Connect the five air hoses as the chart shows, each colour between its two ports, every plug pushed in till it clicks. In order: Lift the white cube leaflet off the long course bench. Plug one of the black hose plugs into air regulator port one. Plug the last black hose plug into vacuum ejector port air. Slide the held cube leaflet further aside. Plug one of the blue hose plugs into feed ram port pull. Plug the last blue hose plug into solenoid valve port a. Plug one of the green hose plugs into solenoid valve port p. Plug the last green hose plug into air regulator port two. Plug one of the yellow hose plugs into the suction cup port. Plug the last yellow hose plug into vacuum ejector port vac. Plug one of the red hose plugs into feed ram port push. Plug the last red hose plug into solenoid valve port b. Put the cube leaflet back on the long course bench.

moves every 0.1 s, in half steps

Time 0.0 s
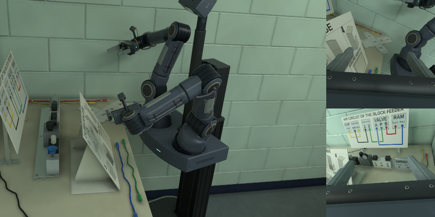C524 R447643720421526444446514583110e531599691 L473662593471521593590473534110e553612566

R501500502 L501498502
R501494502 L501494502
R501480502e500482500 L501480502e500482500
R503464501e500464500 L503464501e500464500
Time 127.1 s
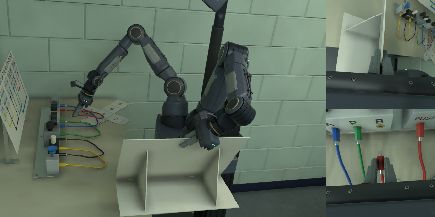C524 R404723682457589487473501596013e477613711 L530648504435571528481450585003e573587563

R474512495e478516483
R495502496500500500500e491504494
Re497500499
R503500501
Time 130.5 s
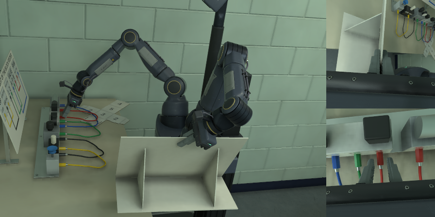C524 R392721679456589489476500597026e471619710 L528648506438571533489451586003e573587562

R551422534 L458504535503542501500
R561410554 L456508539501546502500
R563418572 L456508539501546502500
R559426586 L457512538501544502500
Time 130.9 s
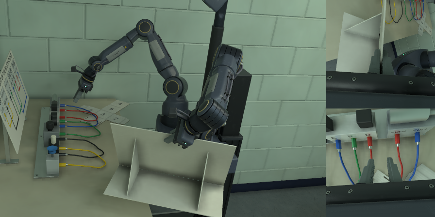C524 R405703692456589489476500597026e489607718 L518650514453571553520450584003e567588556

R548444579 L460520534502544499500
R536460563 L460528531502546499500
R520478537 L462540530502546496500
L465546531502544496500
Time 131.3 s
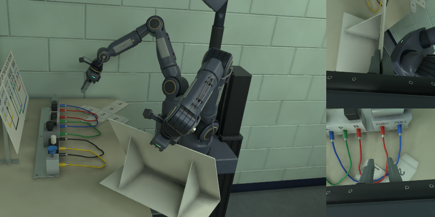C524 R411696703456589489475500597026e502602723 L509658521476571566547449572003e557590549

L464550536503540498500
L462552542502536499500
R503498501501500502500 L465548547502528499500
L468544548502520499500
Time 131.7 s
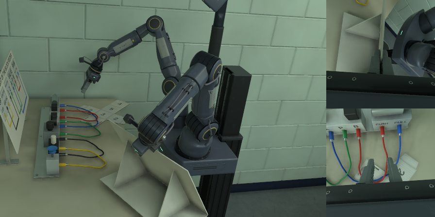C524 R411696703456589489475500597026e502602723 L500670530494571570563448558003e547593545

L467534550502518499500
L467522553500516500500
L466510556500514500500
L467502558502516499500
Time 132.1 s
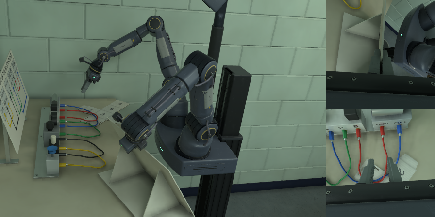C524 R411696703456589489475500597026e502601723 L492674542503571570570448549003e543594545

L467498558502516499500
L463498562500516500500
L460496564500516500500
L459496567502518499500
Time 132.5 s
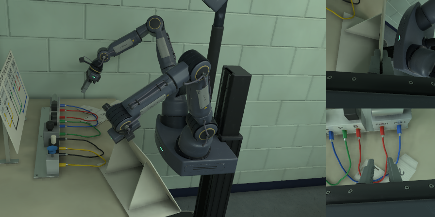C524 R411696703456589489475500597026e502601723 L483674556512571569576448540003e538594547

L460498569502516499500
L458498570500516500500
L458496570500514500500
L459496572502512499500
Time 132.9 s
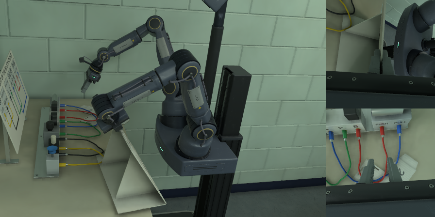C524 R411696703456589489475500597026e502601723 L474674571521571567579448531003e530596550

L463498574503510501500
L467498576501510502500
R503498501 L470498574501508502500
L471494576503508501500
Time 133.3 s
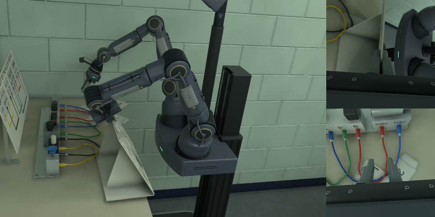C524 R411696703456589489475500597026e502601723 L466675588525571565582448525003e522597554

L474486565503506501500
L477474551502504503500
L482452525503502505500
L484436505
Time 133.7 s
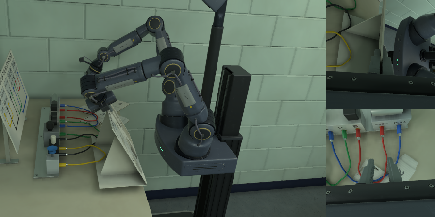C524 R411696703456589489475500597026e502601723 L461667597526571565584450522003e519597558

L473440491504500502500
L457456487
L444486485
L444512485
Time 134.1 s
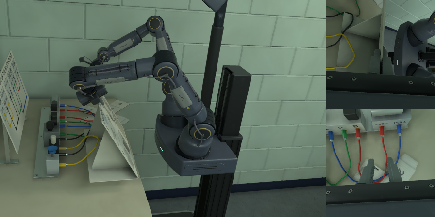C524 R411696703456589489475500597026e502601723 L451661594526570566584449521003e513601559

L452530487
L459540487
L466542490
L471540492498498504500
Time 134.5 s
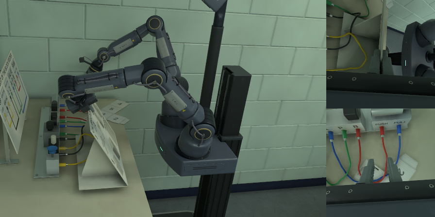C524 R411696703456589489475500597026e502601723 L442670592526570566584450521003e503609559

L484538493
L492536495
L498522497
hold
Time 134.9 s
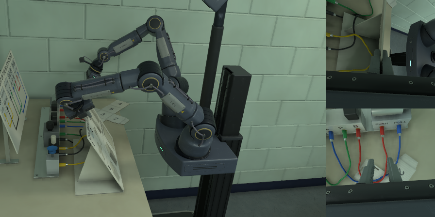C524 R411696703456589489475500597026e502601723 L440675591525570567584450520003e500612558

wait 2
L500504500496498500500
L504500495
L510494482494498501500
L516492469
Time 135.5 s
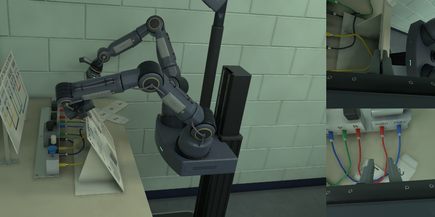C524 R411696703456589489475500597026e502602723 L441675590526570567585450520003e501612558

L522494459
L523500458
L519508462
L512510474
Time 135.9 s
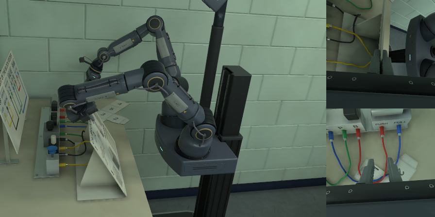C524 R411696703456589489475500597026e502601723 L445675582525570566585451520003e504610555

L507508484495498499500
hold
hold
hold
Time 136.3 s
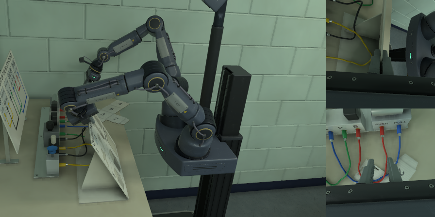C524 R411696703456589489475500597026e502601723 L445676581525571566584450522003e504610554

L494498513
L489498528
L484498535
L485498533
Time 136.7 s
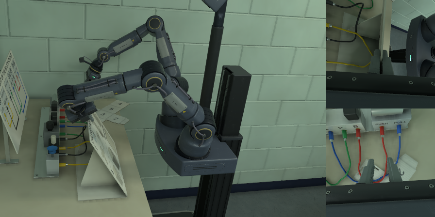C524 R411696703456589489475500597026e502601723 L443676586526571565584450521003e502611556

L487500532
L489502528
L495502515
L500500504
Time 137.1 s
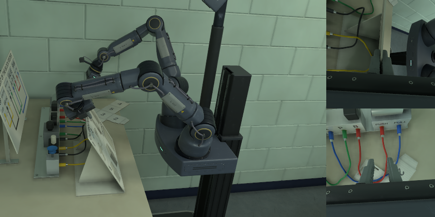C524 R411696703456589489475500597026e502601723 L440676591526571566584450521003e500612559

hold
hold
L502500499497500499540
L502500499497500499540
L503500501498500501540
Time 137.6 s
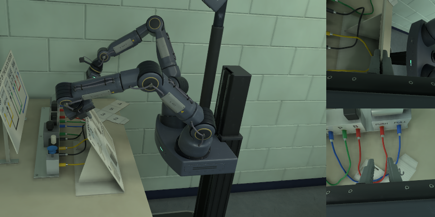C524 R411696703456589489475500597026e502601723 L440676591526571566584450521003e500612559

L503500501498500501540
L503500501497500499540
L502500499497500499540
L503500498500500500534
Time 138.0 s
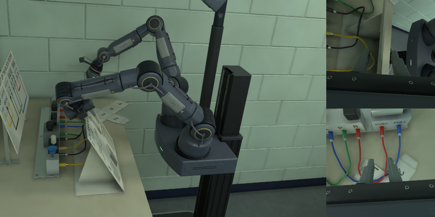C524 R411696703456589489475500597026e502601723 L440676591526572565584450521045e500612559

hold
hold
L502498499
L500484488
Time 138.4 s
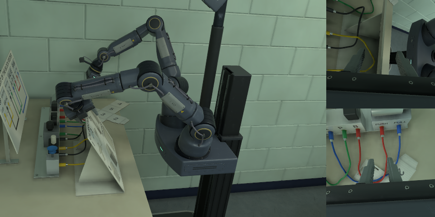C524 R411696703456589489475500597026e502601723 L440676591526571565584450521064e500612559

L498460471
L504440446
L517432424
L527438418
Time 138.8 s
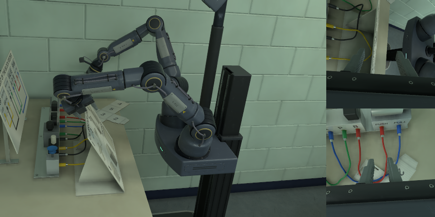C524 R411696703456589489475500597026e502601723 L442664578526571565584450522064e503611556

L531456427
L525472449
L514488480500500500500
hold
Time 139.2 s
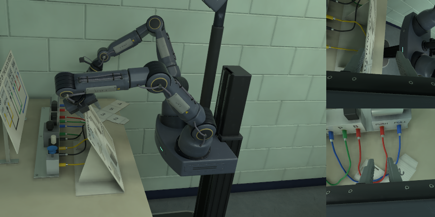C524 R411696703456589489475500597026e502601723 L446658569526571565584450522064e506609552

hold
hold
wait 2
L503500498
hold
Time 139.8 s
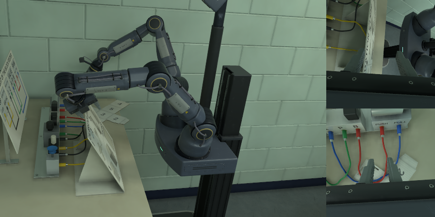C524 R411696703456589489475500597026e502601723 L446659569526571565584450522064e506609552

L503500498
hold
hold
hold
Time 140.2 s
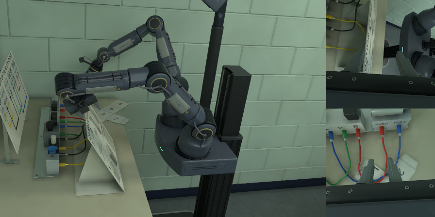C524 R411696703456589489475500597026e502601723 L446659569526571565584450522064e506609552

hold
hold
hold
hold
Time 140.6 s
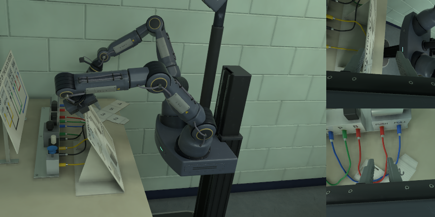C524 R411696703456589489475500597026e502601723 L446659569526571565584450522064e506609552

done
